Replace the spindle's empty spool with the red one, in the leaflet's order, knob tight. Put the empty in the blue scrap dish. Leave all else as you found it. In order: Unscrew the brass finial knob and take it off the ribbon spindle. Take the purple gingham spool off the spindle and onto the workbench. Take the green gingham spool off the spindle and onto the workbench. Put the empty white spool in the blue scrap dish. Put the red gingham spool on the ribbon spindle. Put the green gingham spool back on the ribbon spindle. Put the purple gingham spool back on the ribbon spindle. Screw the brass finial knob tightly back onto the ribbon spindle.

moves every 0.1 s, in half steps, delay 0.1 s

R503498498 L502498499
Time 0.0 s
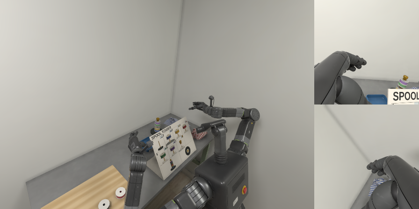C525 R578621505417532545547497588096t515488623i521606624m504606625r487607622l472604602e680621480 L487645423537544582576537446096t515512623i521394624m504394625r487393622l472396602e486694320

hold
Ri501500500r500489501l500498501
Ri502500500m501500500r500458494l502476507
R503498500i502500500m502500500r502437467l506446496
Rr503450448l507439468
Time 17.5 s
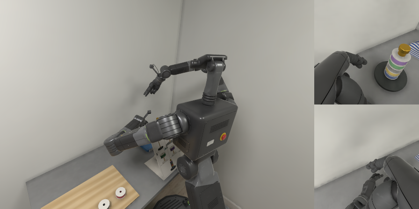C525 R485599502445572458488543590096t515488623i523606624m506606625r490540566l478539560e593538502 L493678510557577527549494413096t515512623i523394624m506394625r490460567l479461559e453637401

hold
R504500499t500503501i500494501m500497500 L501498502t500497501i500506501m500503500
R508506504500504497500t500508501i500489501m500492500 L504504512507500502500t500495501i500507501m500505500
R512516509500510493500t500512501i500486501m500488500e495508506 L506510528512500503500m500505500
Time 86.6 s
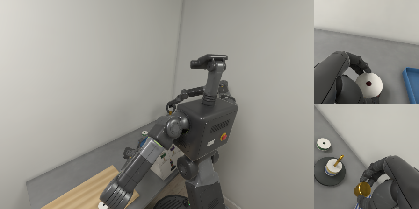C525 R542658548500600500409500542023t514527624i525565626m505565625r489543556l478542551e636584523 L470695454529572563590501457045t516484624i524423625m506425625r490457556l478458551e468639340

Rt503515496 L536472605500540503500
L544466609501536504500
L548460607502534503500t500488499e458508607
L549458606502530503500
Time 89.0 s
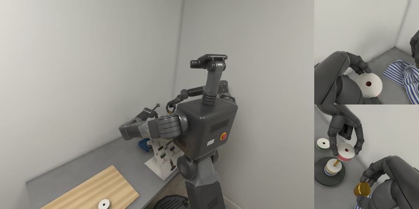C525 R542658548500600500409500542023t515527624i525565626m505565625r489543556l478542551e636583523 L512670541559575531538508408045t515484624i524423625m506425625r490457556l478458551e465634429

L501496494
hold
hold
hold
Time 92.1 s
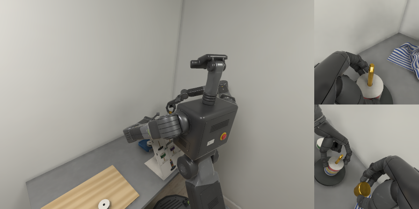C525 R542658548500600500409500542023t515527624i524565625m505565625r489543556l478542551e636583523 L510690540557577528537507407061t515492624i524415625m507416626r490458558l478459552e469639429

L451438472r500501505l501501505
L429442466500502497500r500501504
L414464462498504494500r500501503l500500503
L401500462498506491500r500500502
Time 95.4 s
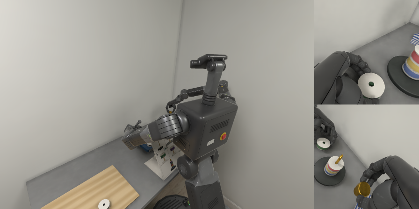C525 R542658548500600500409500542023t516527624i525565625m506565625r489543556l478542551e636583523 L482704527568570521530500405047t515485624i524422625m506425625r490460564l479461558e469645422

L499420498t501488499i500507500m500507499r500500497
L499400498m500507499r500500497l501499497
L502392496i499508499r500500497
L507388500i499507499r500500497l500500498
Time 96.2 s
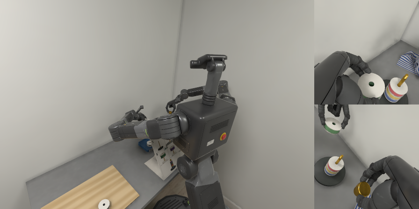C525 R541658548500600500409500542023t516527624i525565625m506565625r489543556l478542551e636583523 L488670530567571523532500405046t515485624i524423626m506426626r491460558l479460553e453625419

L596476538499490498500
L592496536499490498500r499499499l500499499
L581504532502492499500
L561510522
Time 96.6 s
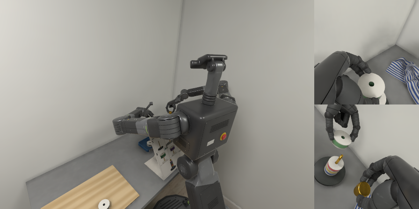C525 R542658548500600500409500542023t516527624i525565625m506565625r489543556l478542551e636583523 L507669539566570527538500407046t515485624i524423626m506426626r490458557l478458551e458624428

L538510514t500488498r500499499
L518504507
hold
hold
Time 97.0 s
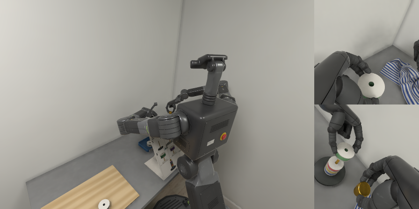C525 R542658548500600500409500542023t516527624i525565625m506565625r489543556l478542551e636583523 L511670540566570527538500408046t515485624i524423626m506426626r490458556l478458551e461626431

hold
Rt501515496m500494499 L500500497504500502500
L500504497506500505500
L499512496506500505500
L499516496
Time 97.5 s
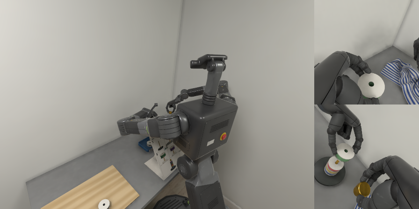C525 R542658548500600500409500542023t516527624i525565625m506565626r489543556l478542551e636583523 L511671540564571529538504408046t515485624i524423626m506426626r490458556l478458551e462627430

L499522496e506506501
L500524497e507506502
L500528497e508510504
L500534497e510514503
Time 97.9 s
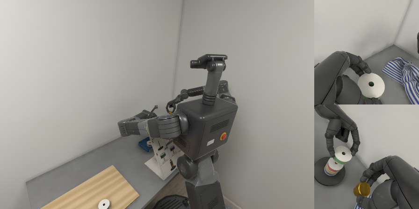C525 R542658548500600500409500542023t516527624i525565625m506565626r489543556l478542551e636583523 L511677540564571529538504408046t515485624i524423626m506426626r490458556l478458551e463629430

L499542496e512516503
L498544497e515516504
L500540497e515514504
L500528497e511508504
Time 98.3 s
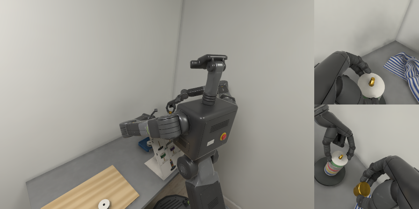C525 R542658548500600500409500542023t516527624i525565625m506565626r489543556l478542551e636583523 L511685540564571529538504408046t515485624i524423626m506426626r490458556l478458551e465632431

L500514497e505504504
Le501500502
hold
hold
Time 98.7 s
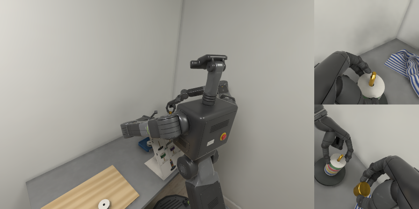C525 R542658548500600500409500542023t516527624i525565625m506565626r489543556l478542551e636584523 L511687540564571529538504408046t515485624i524423626m506426626r490458556l478458551e466633431

hold
Lt501494500i500503500m500503499
L499498498503500500500t499500500i500501500m500501500
Lt500501500i500499500m500499500
Lt500501500i500498500m500498500
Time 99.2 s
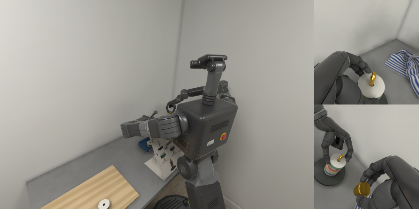C525 R542658548500600500409500542023t516527624i525565625m506565626r489543556l478542551e636584523 L511687540564571530538505408048t515487624i524423626m506425626r490458556l478458551e466633431

L499496496501502502500t500501500i500497500m500497500
Lt500502500i500497500m500497500
L491486492t500508500i500492500m500489500r500501502l500501501
L480476487t500513500i500488500m500485500r500502506l500502505
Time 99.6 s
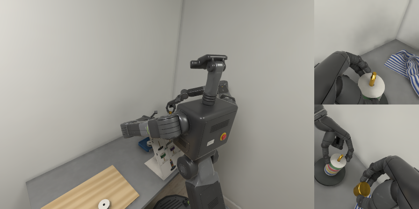C525 R542658548500600500409500542023t516527624i525565625m506565626r489543556l478542551e636584523 L511687540564571530537506407053t515489624i524419626m506422626r490458556l478458551e465632431

L463456480t500512500i500487499m500485499l500501504
L453446470l500501503
L456456451499506498500t501502500i500497500r500500502l500500502
Rt501515496i498491498m500493497 L474478432498514497500m500499500r500500502
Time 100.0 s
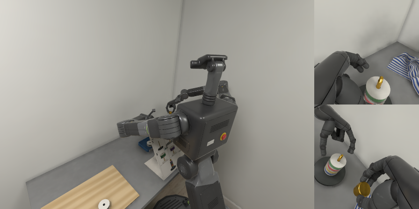C525 R542658548500600500409500542023t516527624i525565625m506565626r489543556l478542551e636584523 L502678535564571529536506407081t515502624i524405625m506405625r490460562l478460556e457627425

L503516420496520498500r500500502l501500502e466480458
L527544420496522498500r500500502e484506465
L542562419495524496500r500500502l500500502
L545564424495522496500
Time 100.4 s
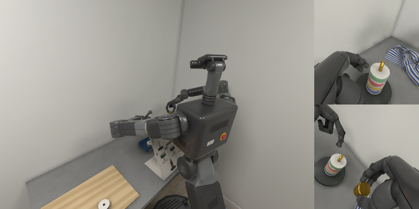C525 R542658548500600500409500542023t516527624i524565626m506565625r489543556l478542551e636584523 L505683522568571520525503403081t515501624i524405626m506405625r490460565l479460558e453626418

L545562434496520498500r500500501l500500501
L546556451497516500500
L538544471l501501501
L529528488499504498500
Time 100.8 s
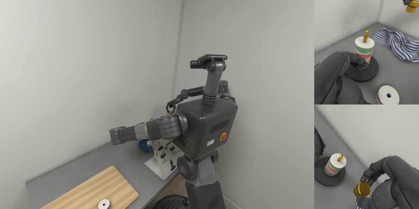C525 R542658548500600500409500542023t516527624i524565626m506565625r489543556l478542551e636584523 L514696510570571509513500401081t515501624i524405626m506405625r490460566l478461559e456635414

L516514498
L506504498
hold
hold
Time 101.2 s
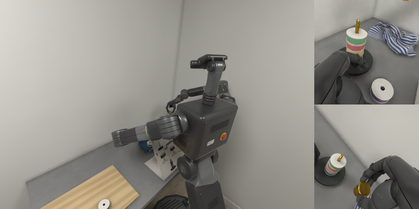C525 R542658548500600500409500542023t516527624i524565626m506565625r489543556l478542551e636584523 L516698510571570509512500401081t515501624i524405626m506405625r490460566l479461560e457636414

hold
L510508500
L523520500t500497500i500502500m500503500
L536534501t500495500i500504500m500505500e520512523
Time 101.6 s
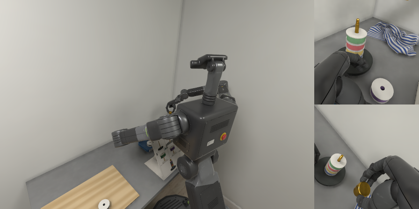C525 R542658548500600500409500542023t516527624i524565626m506565625r489543556l478542551e636584523 L519701510571570508512500401078t515500624i524407626m506407625r490460566l479461560e458637415

L541538502500498500500t500498500i500501500m500501500e523512528
L537534502498498501500t500494500i500502500m500502500r500500499l500500499
L530526500498498501500t500497500m500502500r499500500
L516514501t499492500i500507500m500509500r500500501
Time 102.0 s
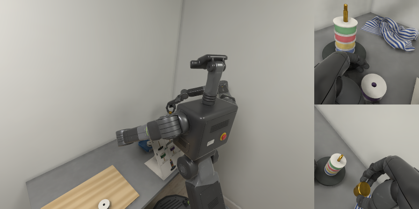C525 R542658548500600500409500542023t516527624i524565626m506565625r489543556l478542551e636584523 L525707511570570509513499401071t516495624i524409626m506409625r490460566l479461559e462639420

Lt499489500i500511500m500512500r500500501
Lt500488500i500511500m500512500
Lt500489500i500511500m500511500
L499498496502502499500t501500500i500501500m500501500
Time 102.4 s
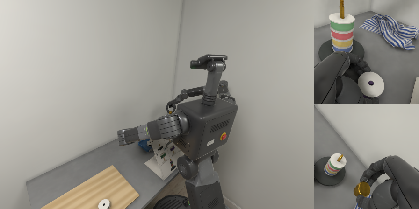C525 R542658548500600500409500542023t516527624i524565626m506565625r489543556l478542551e636584523 L526708511570571509514499401048t515484624i524420626m506422625r490460566l479461559e463639420

Lt500496500i499501500m500500499r500500498l500500499
Lt501491499i499503499m500501499r500500497l501500497
L500496497501500502500r500500497
L500484497t501489498i500508499m500506499r500500497l501499497
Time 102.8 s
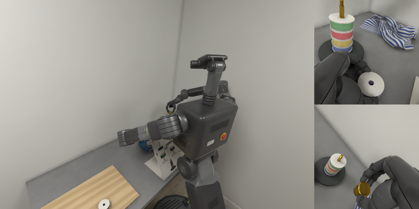C525 R542658548500600500409500542023t516527624i524565626m506565625r489543556l478542551e636584523 L526708511571570509513499401047t515483624i523420625m506422625r490460564l479461557e463640420

L502464499m500507499r500500497e489488496
L500438500r500500497l500500498e484488485
L500418497r500500497l500500498
L499400496l500500498
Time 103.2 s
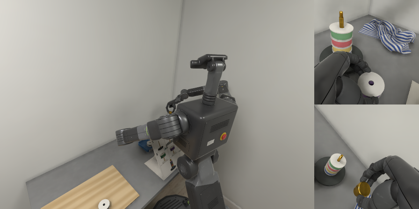C525 R542658548500600500409500542023t516527624i524565626m506565625r489543556l478542551e636583523 L526696511570571509513500401046t515483624i524421625m506424625r490460560l479460554e460637418

L500392497r500499497l500499498
L496386505502498499500
L490390517502496499500
L480408537500488500500r500499499l500499499e488464521
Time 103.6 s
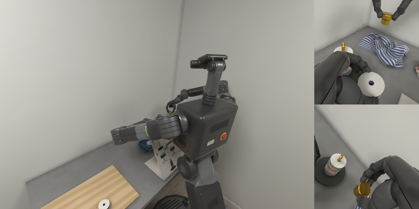C525 R542658548500600500409500542023t516527624i524565626m506565625r489543556l478542551e636583523 L525677512570570510514500401046t515483624i524421625m506424625r490459558l479460552e455632416

L468426561500480500500
L460456580499474498500
L454478589500472497500r499499499l500499499
L456498585500476500500
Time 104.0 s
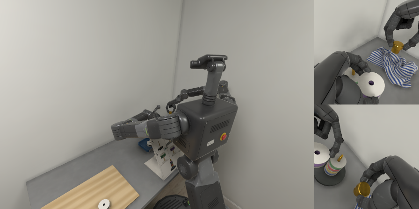C525 R542658548500600500409500542023t516527624i524565626m506565625r489543556l478542551e636584523 L518667527568570520529499404046t515483624i524421625m506424625r490458557l478458551e457628423

L461506574501480502500
L469508556501488502500
L479510536
L489506516e509492516
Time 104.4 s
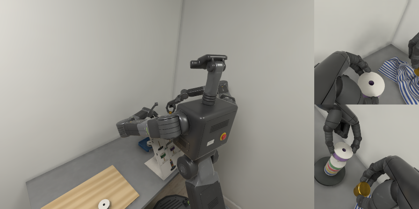C525 R542658548500600500409500542023t516527624i524565626m506565625r489543556l478542551e636584523 L511669540566570526538500407046t515483624i524421625m506424625r490458556l478458551e462628430

L495502504
hold
hold
hold
L501502494502498503500
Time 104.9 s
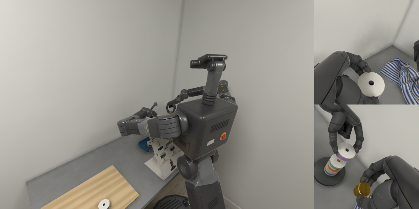C525 R542658548500600500409500542023t516527624i524565626m506565625r489543556l478542551e636583523 L511670540566570527538500407046t515483624i524421625m506424625r490458556l478458551e462628430

L501508494505500506500
L501514494505500506500
L499518496
L499522496
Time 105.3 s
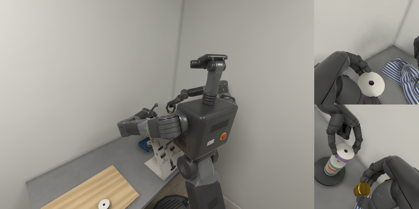C525 R542658548500600500409500542023t516527624i524565626m506565625r489543556l478542551e636583523 L511672540563572529538503408046t515483624i524421625m506424625r490458556l478458551e463630430

L499524496
L500528497
L500530497
L499530498
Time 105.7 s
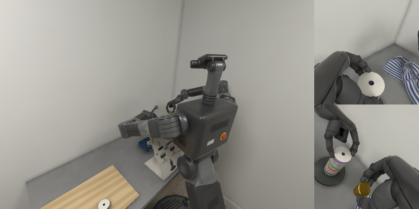C525 R542658548500600500409500542023t516527624i524565626m506565625r489543556l478542551e636583523 L511678540563572529538503408046t515483624i524421625m506424625r490458556l478458551e464632430

L499524496
L499514496
hold
hold
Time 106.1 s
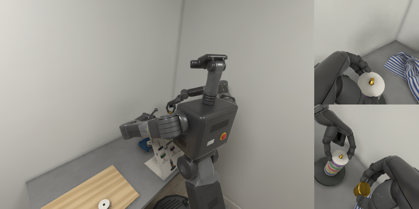C525 R542658548500600500409500542023t516527624i524565626m506565625r489543556l478542551e636583523 L511682540563572529538503408046t515483624i524421625m506424625r490458556l478458551e465633430

L500498497503500500500t500492499i499505499m500503499r500499500
Rt500515496 Lt500497500i500502500m500501500
Lt500501500i500499500m500499500r500501500
R498498497 Lt500501500i500499500m500499500r500501500
R488500494 L499498498501502502500t500502500i500498500m500498500
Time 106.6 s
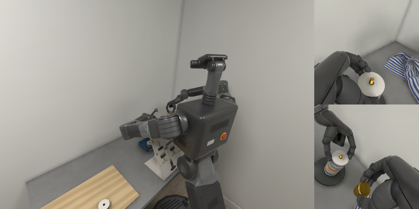C525 R542658548500600500409500542023t515527624i524565626m506565625r489543556l478542551e636583523 L511682540563572529538504408049t515485624i524419625m506423625r490458556l478458551e465634429

R473504490 L498498497t500502500i500498500m500497500
R451510484 L491504494500500500500t500506500i500495500m500493500r500500501l500501501
R432516479 L483514490499498498500t500511500i500490500m500489500r500502503
R414518475e416506515 L482536489500496500500t500515500i500485500m500485500r500501506l501502505
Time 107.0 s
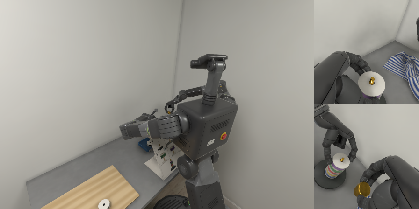C525 R534660546500600500409500542023t515527624i524565626m506565625r489543556l478542551e628584525 L510683539563572529538504407061t515491624i524414625m506416625r490459557l478459551e465634429

R408522474e407510512 L486556491500496503500t500514500i500487500m500486500l501501503
R414524475500498500500e410510507 L494574492501494504500i500493500r500500503l501501506
R426524478 L498580494502494506500r500500502
R448518484 L502574493504494505500r500500502l500501504
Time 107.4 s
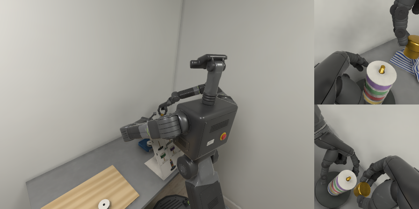C525 R517665542501600499409501541023t515527624i524565626m506565625r489543556l478542551e612586527 L507696538560573531541505409088t515505624i524401626m506402625r490460563l479460557e469640428

R467512490 L502560496r500500502
R485508494 L502542496502498503500r500500502e520508510
L499526498r500500502
R499498496501500502500 L499510498
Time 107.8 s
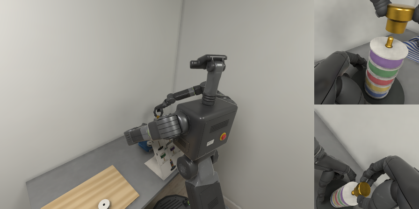C525 R512667541500600499409500541023t515527624i524565626m506565625r489543556l478542551e607588527 L507706538559574533542508410089t516506624i524401626m506402625r490460565l478461559e473643429

hold
hold
Rt502515497 Lt497498501
Lt496498501
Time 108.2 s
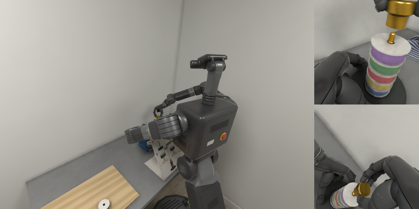C525 R512668540500600500409500541023t515527624i524565626m506565625r489543556l478542551e607588527 L507706538559574533542507410090t517506624i524401626m506402625r490460566l478461559e473642430

hold
Lt495498500
R503498500
L502504496t497498500i499501500m500501500
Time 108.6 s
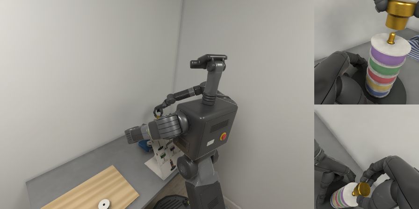C525 R512668540500600500409500541023t515527624i524565626m506565625r489543556l478542551e607588527 L507706538559574533542507410089t517506625i524401626m506402625r490460566l478461559e473642430

Lt498499500m500500501
Lt497499500
Li500499500
Lm500499500
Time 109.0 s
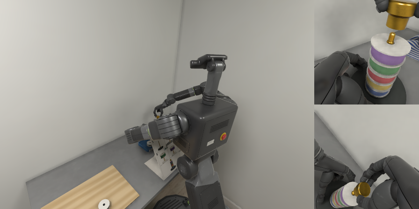C525 R513668541500600500409500541023t515527624i524565626m506565625r489543556l478542551e608588527 L507706538559574533542508410089t517506625i523401626m507402626r490460566l478461559e473642430

R500500497502500499500 Lt496498500
R499504496504500499500
R499510496t503516496m499493497 Lt495497499
R500514497
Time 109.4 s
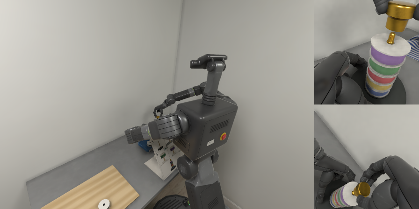C525 R513669540500600502409500541023t515527625i524565626m506565625r489543556l478542551e607589527 L507706538559574533542507410090t517506624i523401626m507402625r490460566l478461559e473642430

R502514499
R502514499 Lt494497500
R500510497 Lt494496500m499500500
R500506497
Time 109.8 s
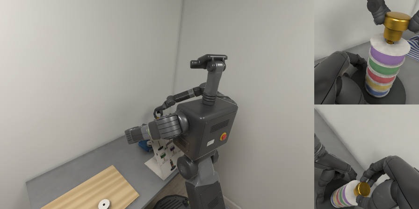C525 R513672540500600502409499541023t516527625i524566626m505565625r489543556l478542551e607591527 L507706538559574533542507410090t516506624i523401626m507401625r490460566l478461559e473642430

R500500497t501515495 Lt494496501
Lt494496501
Lt494496501
R500500497500506500500
R502500496500536500500t501516495 Lt493495500
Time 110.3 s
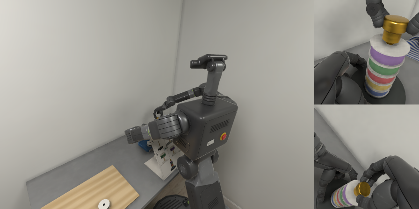C525 R513672541500600502409499542023t516527624i524566626m505565625r489543556l478542551e607591527 L507706538559574533542507410090t516506624i523401626m506401625r490460566l478461559e473642430

R500500497500570500500
R500500497502598499500
R499498498502614499500 Lm501500500
R499498498502620499500e412528483
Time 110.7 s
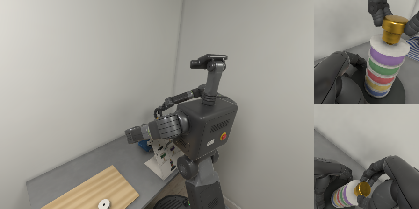C525 R513672540501600501446500584023t515527624i524566626m505565625r489543556l478542551e600596526 L508706538559574533542507410089t515505624i523401626m506401625r490460566l478461559e473642430

R500498500500624500500
R500498500502626499500e395526466 Lt493495501
R502498499502626499500
R502498499502624499500
